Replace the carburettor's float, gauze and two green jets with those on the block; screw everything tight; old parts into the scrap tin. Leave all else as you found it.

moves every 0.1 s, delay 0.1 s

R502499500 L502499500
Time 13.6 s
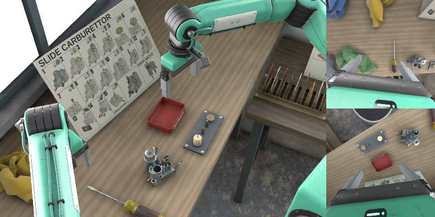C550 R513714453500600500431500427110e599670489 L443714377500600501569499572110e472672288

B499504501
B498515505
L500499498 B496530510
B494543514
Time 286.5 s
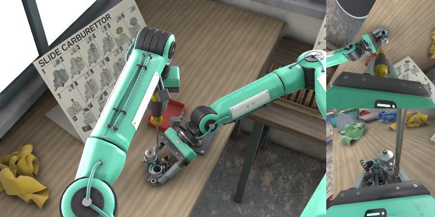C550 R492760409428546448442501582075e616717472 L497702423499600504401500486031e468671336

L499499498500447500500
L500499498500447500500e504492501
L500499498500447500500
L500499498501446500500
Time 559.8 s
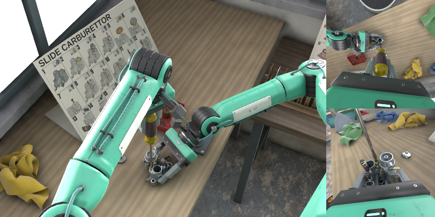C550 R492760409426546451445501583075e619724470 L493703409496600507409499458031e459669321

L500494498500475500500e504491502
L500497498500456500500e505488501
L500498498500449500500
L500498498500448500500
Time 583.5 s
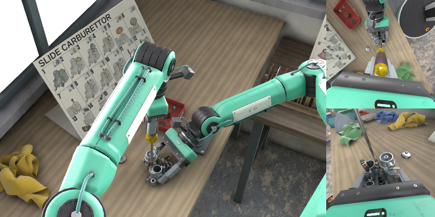C550 R492760409426546451445501583075e619724470 L492703408493600496546500411031e465658323

L502499498501448500500e505491500
L501500498501447500500
L501500498500447500500e505492500
L501500499500448500500
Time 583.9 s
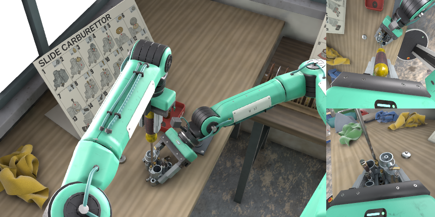C550 R492760409426546451445501583075e619724470 L493703407498600493596500471031e467654323

L501500499501448500500e503491498
L501499499501451500500
L501500498500469500500
L500500498500489500500
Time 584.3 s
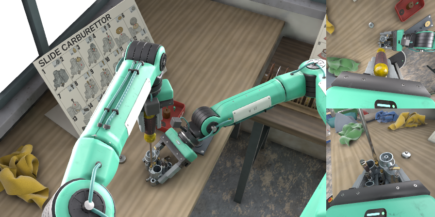C550 R492760409426546451445501583075e619724470 L493703408503600493591500542031e468651321

L499500498
L499500497
L498500496
L498500496
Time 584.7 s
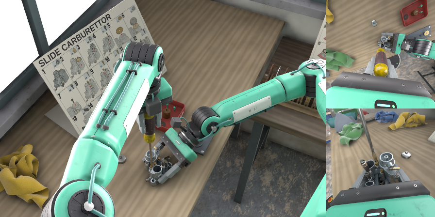C550 R492760409426546451445501583075e619724470 L493703407504600494589499545031e467651320

L500501498
L501501499
hold
L501500499
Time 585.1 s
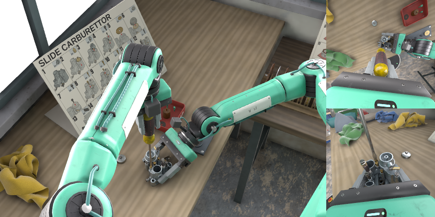C550 R492760409426546451445501583075e619724470 L493704407504600494589499545031e467651320

hold
hold
L500500498500513500500
L500500498500526500500e500505504
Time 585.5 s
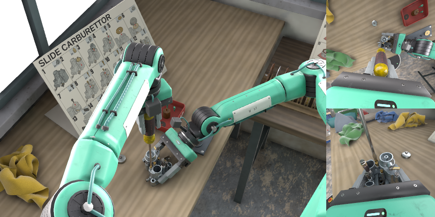C550 R492760409426546451445501583075e619724470 L493704407503600493590500543031e467652321

L500500499500530500500
L500500499500529500500
L500500499500524500500
L500500498500518499500
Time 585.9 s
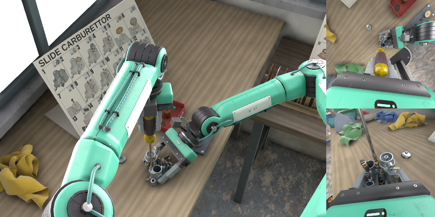C550 R492760409426546451445501583075e619724470 L493704407500600492600501501031e467654322

L500500498500514499500
L500500498500513500500e500502502
L501500499500514500500
L501500499500514500500
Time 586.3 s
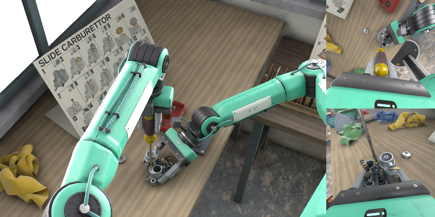C550 R492760409426546451445501583075e619724470 L493704407498600492598501479031e467655323

L500500499500514499500
L500500498500513499500
L500500498500513499500
L500499499500514499500
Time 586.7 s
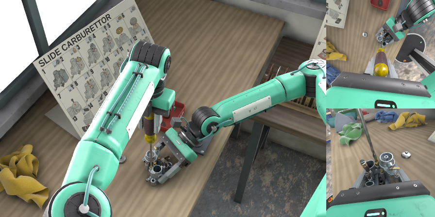C550 R492760409426546451445501583075e619724470 L493704407496600493591501459031e466656323

L500499499500514499500e500502502
L501500499500513499500
L501500498500513499500
L501500498500514499500
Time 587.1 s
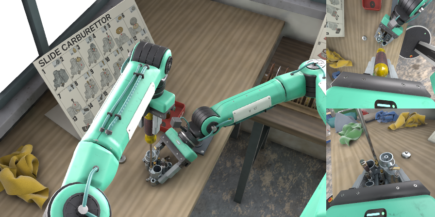C550 R492760409427546451445501583075e619724470 L493704408494600494581501442031e466657323

L500500498500514499500
L501500498500513499500
L501500499500513499500
L501500499500514499500
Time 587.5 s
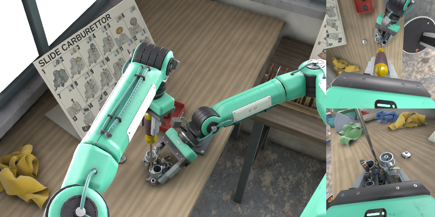C550 R492760409426546451445501583075e619724470 L492704408493600495568501426031e465658323

L501500499500514499500e499502501
L500500498500514499500
L500500499500514499500
L500500499499513499500
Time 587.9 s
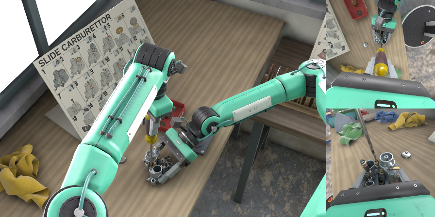C550 R492760409426546451445501583075e619724470 L492704408492600497550501414031e464659323

L501500499499513499500
L501500498500514499500
L501500498500514499500
L501500498499514499500
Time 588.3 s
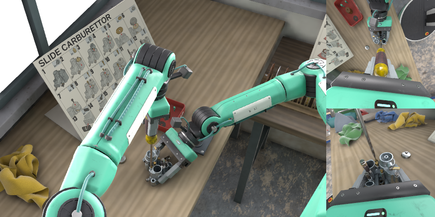C550 R492760409426546451445501583075e619724470 L492704408491600498532501405031e464660322

L501500499499511499500
L501500498499507499500
L501500498500505499500
L501500498500505499500
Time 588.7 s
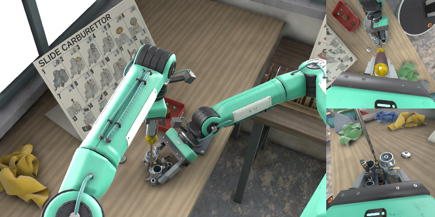C550 R492760409426546451445501584075e619724470 L492704408491600499520501402031e463661322

L501500498499505499500
L501500498499506499500e501500501
L501500498499505499500
L501500498499505499500
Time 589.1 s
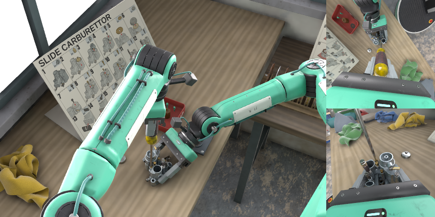C550 R492760409426546451445501584075e619724470 L492704408491600500513501401031e463661322

R500499498500500500500 L500499498500500500500
hold
hold
hold
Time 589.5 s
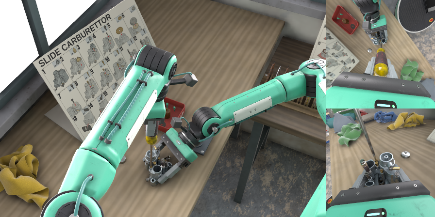C550 R492760409426546452446501584075e619724470 L492704408491600500513501401031e463661322

hold
L499499499499497499500
L498499500499494498500
L498498500499493499500
L500498499500493500500
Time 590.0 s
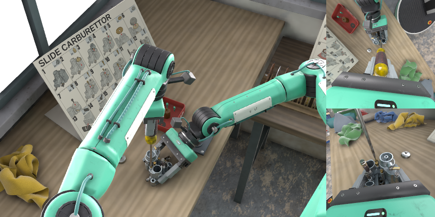C550 R492760409426546451446501584075e619724470 L492704408492600498519500402031e464661323

hold
hold
hold
L500495498
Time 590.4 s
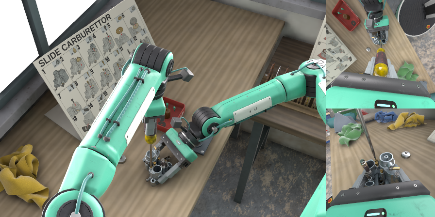C550 R492760409426546451446501584075e619724470 L492704408492600498523500403031e464661323

L500491498
L500488499
L502488499500496500500
L506492502500480500500e508492506
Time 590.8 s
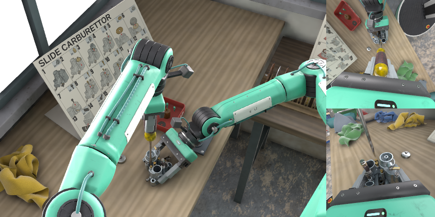C550 R492760409426546451446501584075e619724470 L492700408492600498525500403031e465659323

L510497505500462500500e511490510
L508499503500454500500e509492508
L504501499500453500500e506494504
L500501497501453500500e504494501
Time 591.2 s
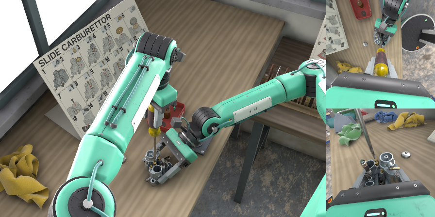C550 R492760409426546451446501584075e619724470 L495700410495600493577499437031e468655325

L500501498501453500500
L501500498500452500500
L502500498500452500500e504492499
L501501499500453500500
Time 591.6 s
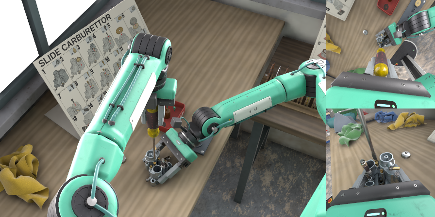C550 R492760409426546451446501584075e619724470 L495701410501600492600500503031e470652324

L501501499500453500500
L501500499501453500500e503491496
L501500499501453501500
L501500499500452500500e504489495
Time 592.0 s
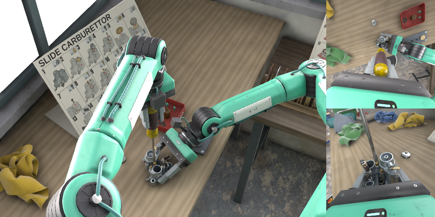C550 R492760409426546451446501584075e619724470 L495701410505600495574500568031e471648322

L501500499500452500500
L500499499500453500500
L500499499501453500500e506487494
L500500499501453500500
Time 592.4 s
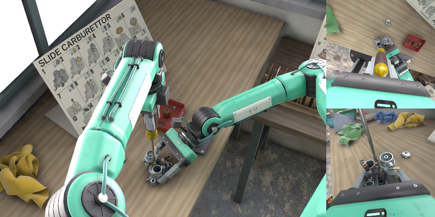C550 R492760409426546451446501584075e619724470 L495702410508600499511500599031e473642319

L501499499500453500500e510484495
L501499500500452500500
L500498500500456501500
L499498499501473501500
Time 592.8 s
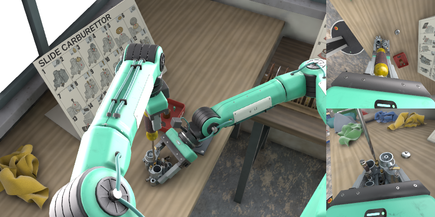C550 R492760409426546451446501584075e619724470 L496702411507600504445500583031e478635317

L500499498501490500500
hold
hold
hold
L501499499
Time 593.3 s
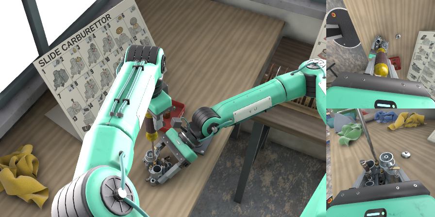C550 R492760409426546451446501584075e619724470 L495702411506600506438500578031e478634316

L501500499
Le502500503
L501500498
L502499497
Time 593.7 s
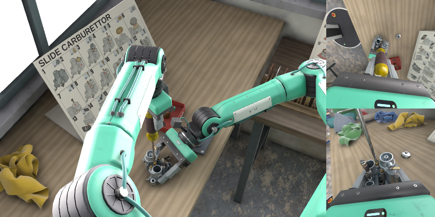C550 R492760409426546451446501584075e619724470 L496703411506600506438499578031e479634316

L503499497
L502499497
L501500498499500499500
L499501499
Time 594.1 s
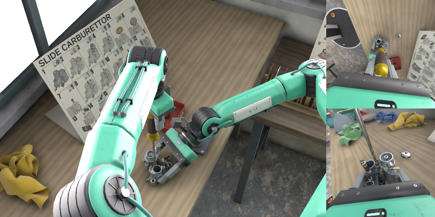C550 R492760409426546451445501584075e619724470 L496703411505600506438499578031e479633316

hold
R500499499 L500500498
hold
hold
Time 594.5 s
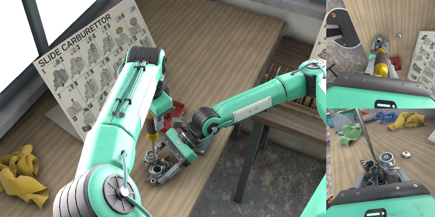C550 R492760409426546451445501584075e619724470 L496703411506600505438499578031e479634316

L501499498500521500500
L501499498499543500500e488519507
L500499498499550499500
L501500498500550499500e488520508
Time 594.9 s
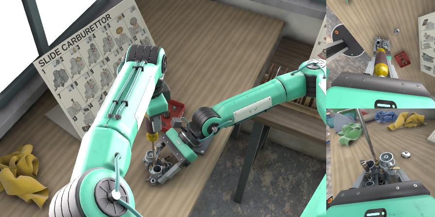C550 R492760409426546451446501584075e619724470 L496703410507600501483500599031e475639318

L501500497500551499500
L501499497500552499500e491519509
L500499497499551498500
L500500497499551498500e494517509
